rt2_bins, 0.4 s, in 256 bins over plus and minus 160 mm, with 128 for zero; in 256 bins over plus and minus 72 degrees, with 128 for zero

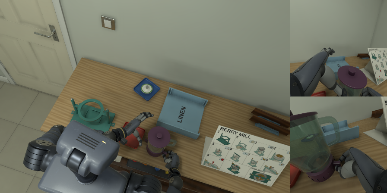R 382 -274 17, 35 67 -65, 89 -46 0, 0, tips 15 43 121, 16 62 123, 6 45 62, -10 43 56, -22 42 51. L 408 -144 224, 21 -79 -58, -92 5 -40, 96, tips 15 37 106, 21 -130 107, 4 -130 108, -12 -131 104, -31 -125 83. Base. Camera -96 -194 1399, 51 9 -85, 31 -95 8

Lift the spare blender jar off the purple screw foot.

0 128 128 128 128 128 128 255 128 128 128 128 128 128 128 128 128 128 128 128 128 128 128 117 135 103 111 145 142 0 128 128 128 128 128 128 128 128 128 128 128 128 128 128 128 128 128 128
